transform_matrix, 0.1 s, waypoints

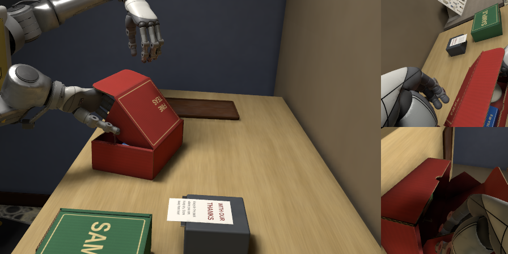R 611 -116 112, 87 -2 -49, 6 100 6, 0, tips 18 46 132, 24 59 134, 7 60 134, -11 59 131. L 578 90 258, -1 3 -100, -82 58 3, 54, tips 13 -17 134, 25 -87 136, 6 -86 136, -11 -86 131. Base. Camera 1029 -963 473, -25 90 -35, 96 29 6
right matrix: -0.490 0.062 0.869 0.611 0.082 0.996 -0.025 -0.116 -0.868 0.059 -0.494 0.112; gripper: 0.000; thumb: 0.018 0.046 0.132; index: 0.024 0.059 0.134; middle: 0.007 0.060 0.134; ring: -0.011 0.059 0.131
left matrix: -0.577 -0.817 -0.010 0.578 -0.817 0.576 0.031 0.090 -0.020 0.026 -0.999 0.258; gripper: 0.054; thumb: 0.013 -0.017 0.134; index: 0.025 -0.087 0.136; middle: 0.006 -0.086 0.136; ring: -0.011 -0.086 0.131
base: 0.000 0.000 0.000

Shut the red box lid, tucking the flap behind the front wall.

right matrix: -0.499 0.071 0.864 0.613 0.082 0.996 -0.034 -0.117 -0.863 0.054 -0.503 0.109; thumb: 0.018 0.077 0.114; index: 0.021 0.034 0.120; middle: 0.006 0.056 0.132; ring: -0.011 0.057 0.129
left matrix: -0.165 -0.986 0.032 0.568 -0.986 0.165 0.007 0.017 -0.012 -0.031 -0.999 0.241; gripper: 0.061; thumb: 0.012 -0.013 0.134; index: 0.025 -0.091 0.136; middle: 0.006 -0.090 0.136; ring: -0.011 -0.091 0.131
